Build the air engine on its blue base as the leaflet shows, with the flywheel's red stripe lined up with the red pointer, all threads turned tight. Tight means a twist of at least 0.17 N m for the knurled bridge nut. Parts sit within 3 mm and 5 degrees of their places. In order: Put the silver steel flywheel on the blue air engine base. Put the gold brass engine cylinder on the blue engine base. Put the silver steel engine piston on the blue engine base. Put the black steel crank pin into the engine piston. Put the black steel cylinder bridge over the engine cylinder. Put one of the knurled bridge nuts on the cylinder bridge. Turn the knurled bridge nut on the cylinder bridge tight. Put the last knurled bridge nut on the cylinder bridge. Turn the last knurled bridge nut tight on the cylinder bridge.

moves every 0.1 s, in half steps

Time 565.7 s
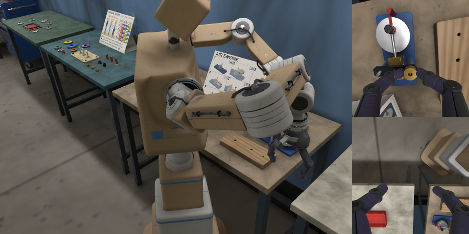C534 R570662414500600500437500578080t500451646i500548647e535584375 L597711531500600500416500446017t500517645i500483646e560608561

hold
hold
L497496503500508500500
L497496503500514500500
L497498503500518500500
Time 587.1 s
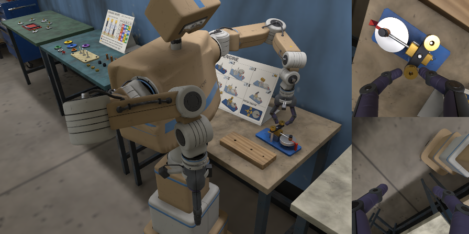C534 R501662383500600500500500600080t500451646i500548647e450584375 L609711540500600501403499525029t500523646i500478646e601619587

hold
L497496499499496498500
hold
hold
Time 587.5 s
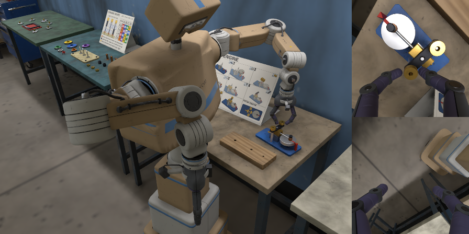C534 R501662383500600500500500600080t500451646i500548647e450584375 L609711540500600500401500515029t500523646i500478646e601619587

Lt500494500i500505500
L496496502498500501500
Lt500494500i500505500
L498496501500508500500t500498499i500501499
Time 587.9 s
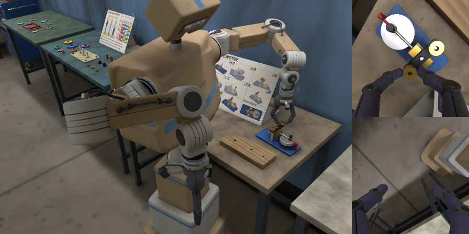C534 R501662383500600500500500600080t500451646i500548647e450584375 L609711540500600500401500515022t500519647i500481647e600619587

L500498500500546500500t500496498i500506498e505492491
L500498500499588498500t500492497i500511496
L498496501499608498500t500490496i500513495
L496498502500612500500i500512496
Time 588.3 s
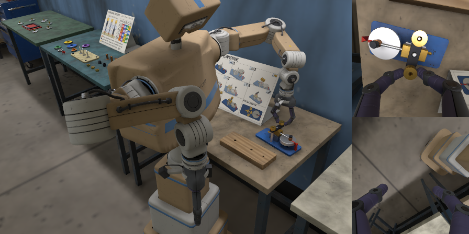C534 R501662383500600500500500600080t500451646i500548647e450584375 L609711540500600500430500571020t500518646i500482646e600618587

L498498501500612500500
L498496501500610500500
L498496501499610498500e504492494
L498496501499612498500
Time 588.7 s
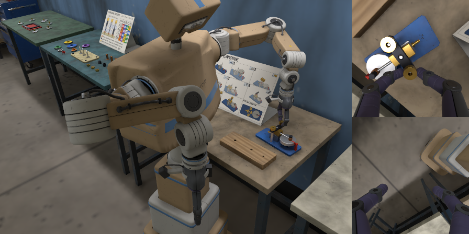C534 R501662383500600500500500600080t500451646i500548647e450584375 L609711540500600499505501600019t500518646i500482646e601618587

L498496501500608500500
L498496501500610500500
L498498501499610498500
L498498501499612498500e506492493
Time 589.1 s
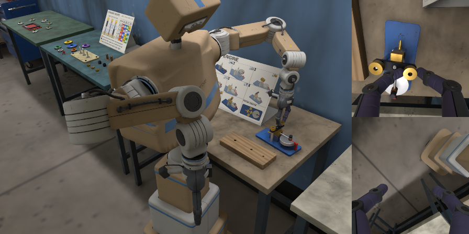C534 R501662383500600500500500600080t500451646i500548647e450584374 L609711540500600499577501564019t500518646i500482646e601617587

L498496501502608499500
L498496501502608499500
L498496501499610498500
L498496501499610498500
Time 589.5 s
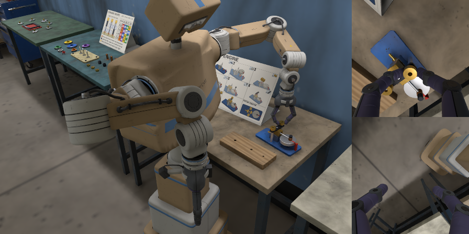C534 R501662383500600500500500600080t500451646i500548647e450584374 L609711540500600500599500487019t500518646i500482646e601616586

L498496501499612498500e499492494
L498498501500612500500
L498496501500610500500
L498496501499610498500
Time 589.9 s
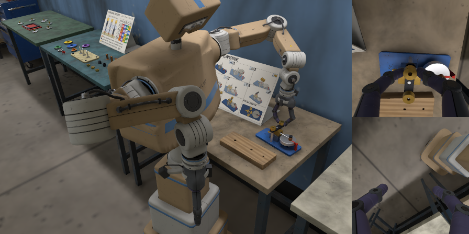C534 R501662383500600500500500600080t500451646i500548647e450584375 L609711540500600500557500418019t500518646i500482646e601615586

L498498501499608498500e502494495
L498496501500608500500
L498496501500610500500
L499498503499612498500
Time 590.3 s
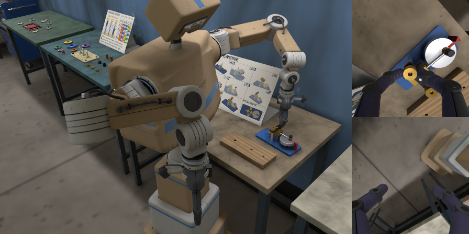C534 R501662383500600500500500600080t500451646i500548647e450584375 L609711540500600500478500402019t500518646i500482646e601614585

L499496503499610498500e501492497
L498496501500608500500
L498498501500610500500
L498498501500602500500
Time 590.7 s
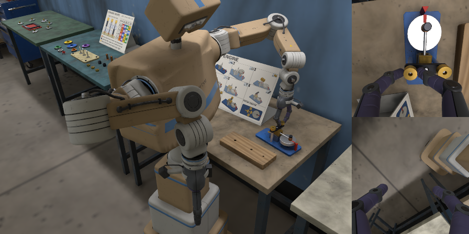C534 R501662383500600500500500600080t500451646i500548647e450584374 L609711540500600500414500449019t500518646i500482646e602613585

L498496501500564500500
hold
L498496501498504501500
hold
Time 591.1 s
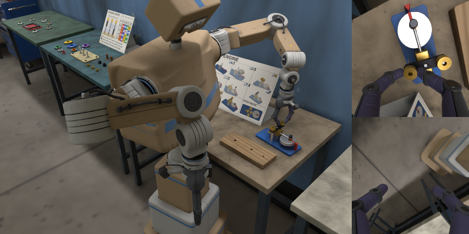C534 R501662383500600500500500600080t500451646i500548647e450584374 L609711540500600500406499467019t500518646i500482646e601613585

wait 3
L499496503
hold
hold
L496496502501500497500t500493498i500509497
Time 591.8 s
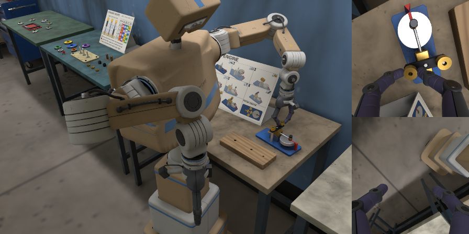C534 R501662383500600500500500600080t500451646i500548647e450584374 L609711540500600500406500466019t500518646i500483646e601613585

L496496502501492497500t500498499i500503499
L498496501502454499500t500501500i500499500e504492494
L498496501500414500500t500503500i500497500
L498496501500396500500t500503500i500497500
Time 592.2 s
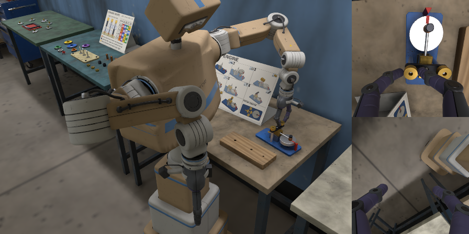C534 R501662383500600500500500600080t500451646i500548647e450584375 L609711540501600500429501430025t500521646i500480646e602613585

L496498502500390500500
L498498501500390500500i500498500
L498498501499388498500e500502500
L498498501499388498500
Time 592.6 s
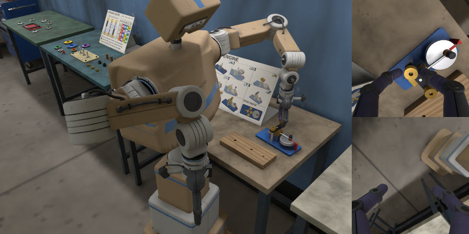C534 R501662383500600500500500600080t500451646i500548647e450584375 L609711540501600500504500400028t500523646i500478646e601614585

L498496501500390500500
L496496502498390501500
L496498500500390500500e503500497
L498498501500390500500
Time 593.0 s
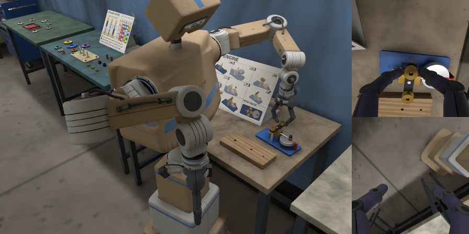C534 R501662383500600500500500600080t500451646i500548647e450584375 L609710540500600501576500435028t500523646i500478646e601615586

L500498500500390500500
L498498501500390500500
L498496501499390498500
L498498501499388498500e502502499
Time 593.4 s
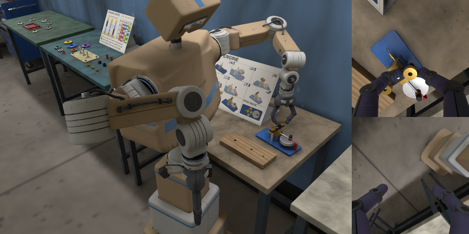C534 R501662383500600500500500600080t500451646i500548647e450584374 L609711540501600500599499512028t500523646i500478646e601616586

L498498501500388500500
L498496501500390500500
L498498501500392500500
L496498502500392500500e502500499
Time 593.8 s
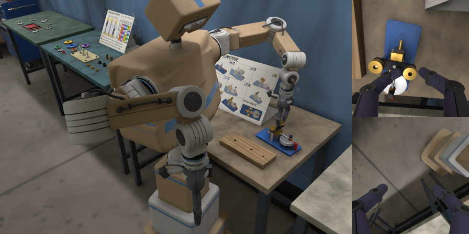C534 R501662383500600500500500600080t500451646i500548647e450584374 L609711540500600501557499582028t500523646i500478646e601617586

L498496501499390498500
L498496501499392498500
L498498501498392501500
L498498501498392501500e503498497
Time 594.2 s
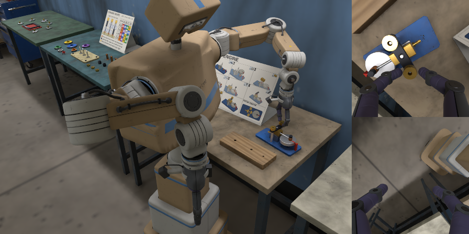C534 R501662383500600500500500600080t500451646i500548647e450584375 L609711540500600500479500598028t500523646i500478646e601618587

L498498501500392500500
L497498499499388498500
L498498501499390498500
L496496502500390500500
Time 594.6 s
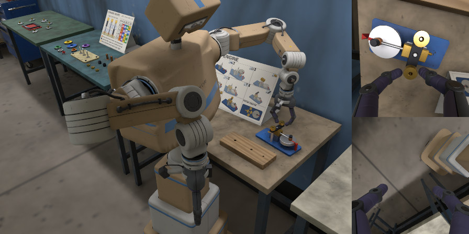C534 R501662383500600500500500600080t500451646i500548647e450584375 L609711540501600501414500550028t500523646i500478646e601618587

L496496502498396501500
L498498501498436501500
hold
hold
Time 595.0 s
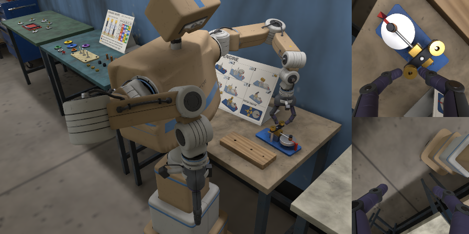C534 R501662383500600500500500600080t500451646i500548647e450584375 L609711540500600500401500514028t500523646i500478646e600619587

hold
L497498499501500497500t500495500i500505500
hold
L497498499t500495500
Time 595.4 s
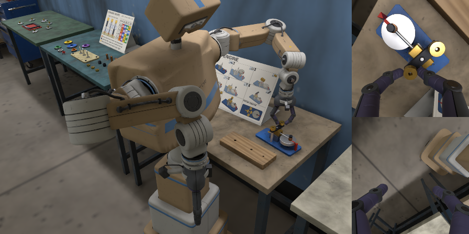C534 R501662383500600500500500600080t500451646i500548647e450584375 L609711540501600501401501514022t500519646i500481647e601619587

L498498501500508500500t500499500i500501500
L498498501500546500500t500496498i500506498e504492494
L498498501500588500500t500492497i500511496
L498498501500608500500t500491496i500513495
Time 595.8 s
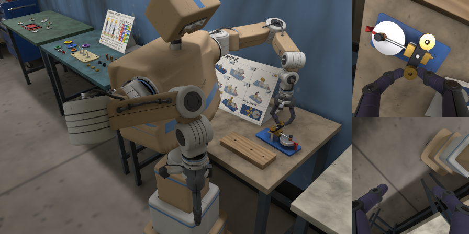C534 R501662383500600500500500600080t500451646i500548647e450585375 L609711540501600500416501555020t500519646i500482646e601618586

L498496501500610500500
L498496501500610500500t500491497
L498498501500610500500e505492491
L500496500502608499500
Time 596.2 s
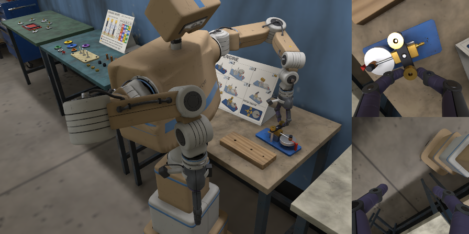C534 R501662383500600500500500600080t500451646i500548647e450584375 L609711540501600500483500599020t500518646i500482646e601618587

L500496500502612499500
L498496501502612499500
L498496501500612500500
L498498501500612500500
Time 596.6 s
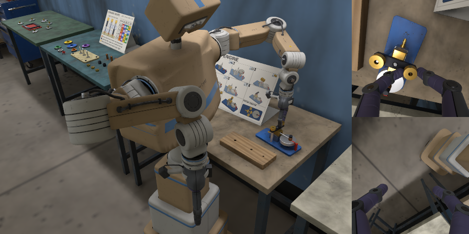C534 R501662383500600500500500600080t500451646i500548647e450584374 L609711540501600500561500579020t500518646i500482646e601617586

L498498501502612499500e507494490
L497496499502610499500
L497496499500608500500
L498496501500610500500
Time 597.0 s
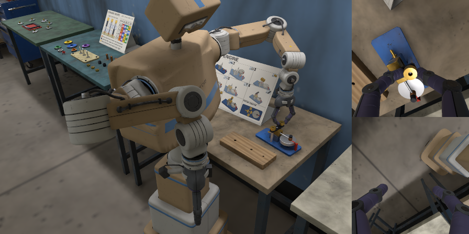C534 R502662383500600500500500600080t500451646i500548647e450584375 L609711540500600500600500509020t500518646i500482646e601616586

L498496501500610500500e502492495
L497496499502612499500
L497498499502612499500
L498498501500610500500
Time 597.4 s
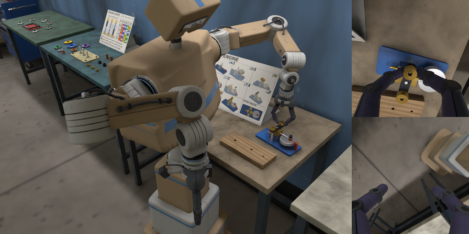C534 R501662383500600500500500600080t500451646i500548647e450584374 L609711540501600501573500432020t500518646i500482646e601615585

L498496501500610500500e501494497
L498496501500610500500
L497496499500612500500
L498496501500610500500e502492495
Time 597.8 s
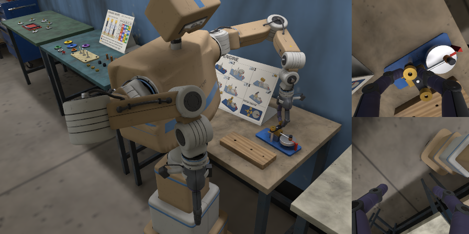C534 R501662383500600500500500600080t500451646i500548647e450584375 L609711539500600500500500400020t500518646i500482646e601615585

L498498501500610500500
L498498501500610500500
L498496501500608500500
L498496501500612500500e502492495
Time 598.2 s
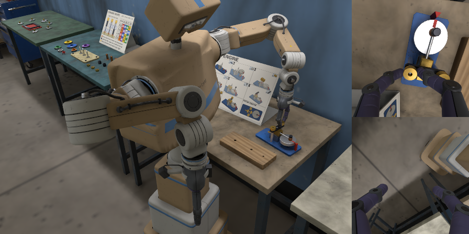C534 R501662383500600500500500600080t500451646i500548647e450584374 L609711539500600500426500432020t500518646i500482646e602614585

L498496501500604500500
L498496501500564500500
L498498501500522500500
hold
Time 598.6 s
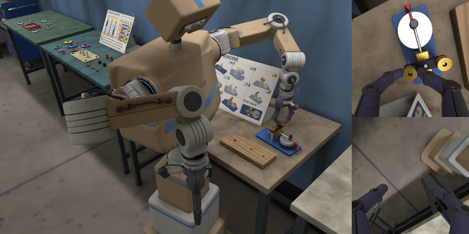C534 R501662383500600500500500600080t500451646i500548647e450584375 L609711539500600500406500466020t500518646i500482646e602613584

hold
L498496501t500493498i500510497
L498496501499492498500t500498499i500503499
L498496501499450498500t500501500i500499500
L498496501500406500500t500503500i500497500
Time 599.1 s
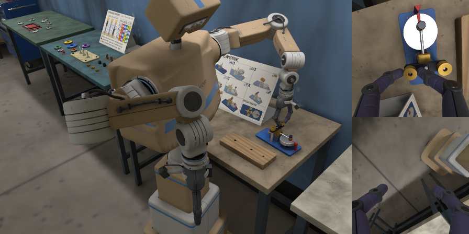C534 R501662383500600500500500600080t500451646i500548647e450584375 L609711539501600500418501443023t500520646i500481646e602613585

L498496501500386500500t500503500i500497500e502498499
L499498503500384500500
L498498501500382500500t500502500
L496498502498382501500
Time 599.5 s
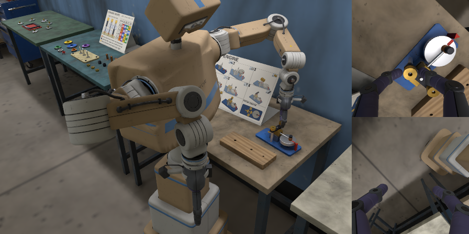C534 R501662383500600500500500600080t500451646i500548647e450584375 L609711539500600500491500400028t500523646i500478646e602614585

L498496501497384499500i500499500
L496498502500380500500e501500497
L498498501500382500500
L500498500500382500500
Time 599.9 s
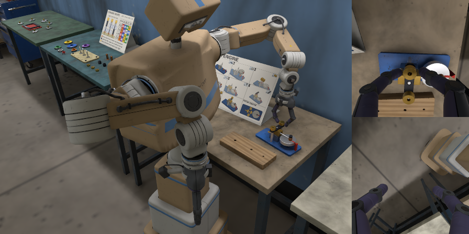C534 R501662383500600500500500600080t500451646i500548647e450584374 L609711539501600500571499430029t500523646i500478646e601615585

L498498501500382500500
L498496501500380500500
L496496502500382500500e502502499
L498498501500380500500
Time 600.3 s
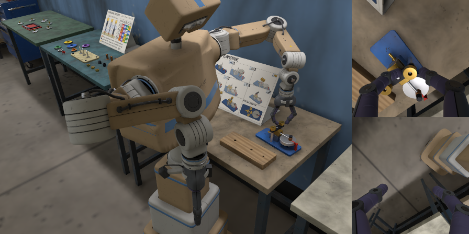C534 R501662383500600500500500600080t500451646i500548647e450584374 L609711540501600500599499513029t500523646i500478646e601616586

L498498501498382501500
L498498501498384501500e502502499
L498498501500382500500
L497496499500384500500
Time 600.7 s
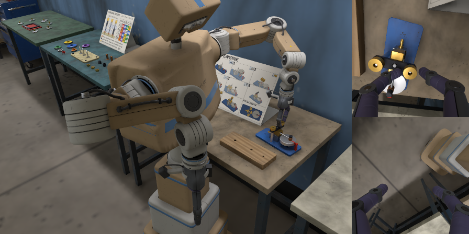C534 R501662383500600500500500600080t500451646i500548647e450584374 L609711539500600500553500585029t500523646i500478646e601617586

L498496501500382500500
L498498501500382500500e503498497
L498498501499382498500
L498496501499380498500
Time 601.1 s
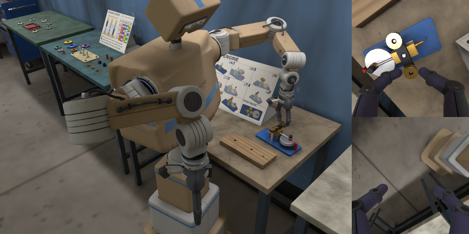C534 R501662383500600500500500600080t500451646i500548647e450584375 L609711539501600500468500595029t500523646i500478646e601617586

L496498502498382501500
L496498502498382501500
L498498501500380500500
L498498501500390500500e503498497
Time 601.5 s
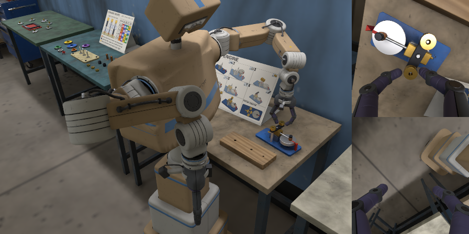C534 R501662383500600500500500600080t500451646i500548647e450584375 L609711540500600501406500535029t500523646i500478646e601619587

L498496501500434500500
L498496501500476500500
hold
hold
Lt500495500i500505500
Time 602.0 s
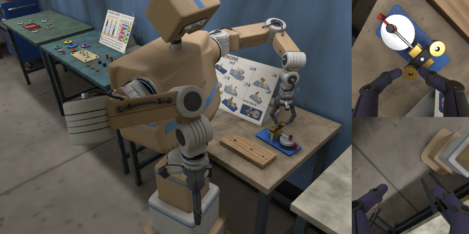C534 R501662383500600500500500600080t500451646i500548647e450585375 L609711539500600500401500516029t500523646i500478646e601619586

L496498502497502499500
Lt500495500
L498498501500508500500t500500499i500501500
L498498501500546500500t500496498i500505498
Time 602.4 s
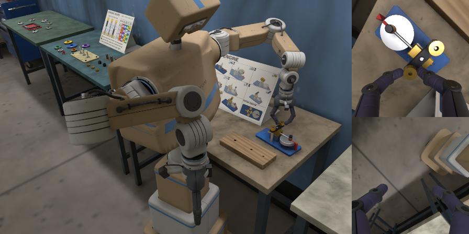C534 R501662383500600500500500600080t500451646i500548647e450585375 L609711540500600500402500519022t500519646i500481647e601619587

L498498501500586500500t500493498i500510497
L498498501500606500500t500490497i500513495
L498498501500610500500
L498498501499608498500i500513496e505492491
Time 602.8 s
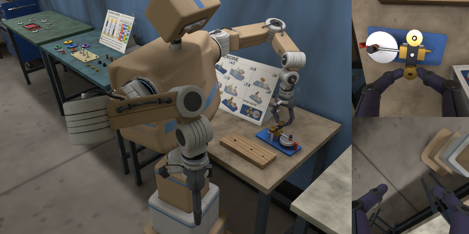C534 R501662383500600500500500600080t500451646i500548647e450585375 L609711540500600499439500579020t500518646i500482646e600619587

L498498501499608498500i500512496
L498498501501610497500
L498498501502610499500
L498496501500608500500
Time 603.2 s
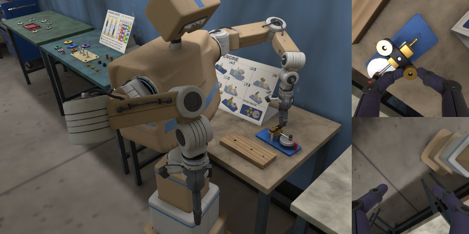C534 R501662383500600500500500600080t500451646i500548647e450584374 L609711540500600500517500599019t500518646i500482646e601618587

L498498501500608500500
L498498501499612498500e506494493
L498498501499610498500
L498498501500610500500
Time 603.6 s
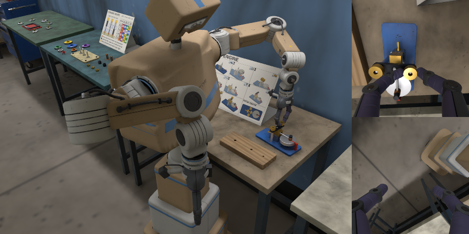C534 R501662383500600500500500600080t500451646i500548647e450584375 L609711540500600499583500555019t500518646i500482646e601617587

L498498501502610499500
L498498501501608497500
L498498501499612498500e501492497
L498498501500610500500
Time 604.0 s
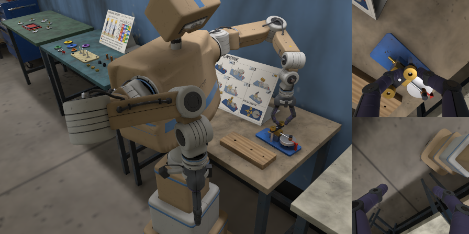C534 R501662383500600500500500600080t500451646i500548647e450584375 L609711540500600499597500475020t500518646i500482646e601616586

L498498501500610500500
L498498501499610498500
L498498501499610498500e502490495
L498496501501610497500
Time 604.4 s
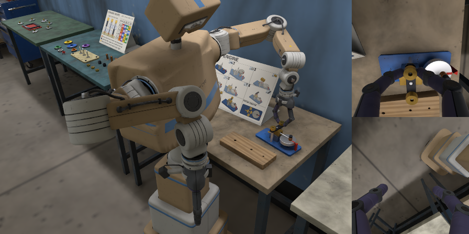C534 R501662383500600500500500600080t500451646i500548647e450584375 L609711540500600499548499412019t500518646i500482646e601615586

L498498501502610499500
L498498501500610500500
L498498501500610500500
L496498502499610498500
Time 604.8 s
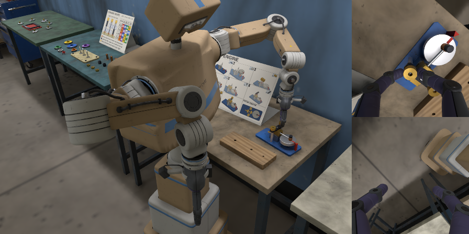C534 R501662383500600500500500600080t500451646i500548647e450584374 L609711540500600500467500406019t500518646i500482646e601614585

L498498501499608498500e502490495
L498498501500612500500
L498498501500604500500
L498498501500562500500
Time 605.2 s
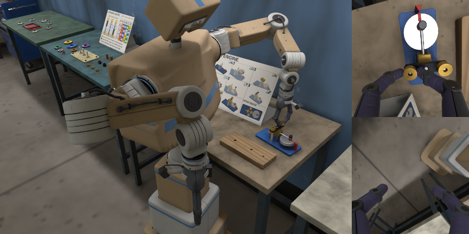C534 R501662383500600500500500600080t500451646i500548647e450584374 L609711539500600499409500458019t500518646i500482646e602613585

L498496501500524500500
hold
L498498501
Lt500493498i500509497
Lt500498499i500503499
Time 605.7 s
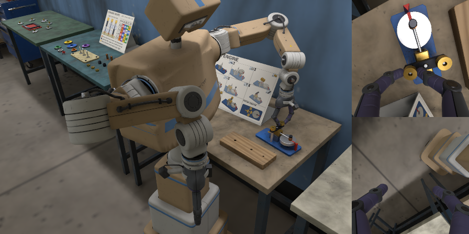C534 R501662383500600500500500600080t500451646i500548647e450584374 L609711540500600500405500467020t500518646i500482646e602613585

L498496501502492499500t500501500i500499500
L498498501502450499500t500503500i500497500
L498498501500408500500t500503500i500497500
L498498501498386501500
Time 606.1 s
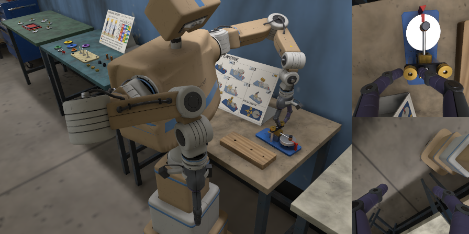C534 R501662383500600500500500600080t500451646i500548647e450584374 L609711539500600500423500436025t500521646i500479646e602613584

L497498503500384500500e499502498
L497498503500384500500t500501500i500499500
L497498499499384498500
L498498501500384500500
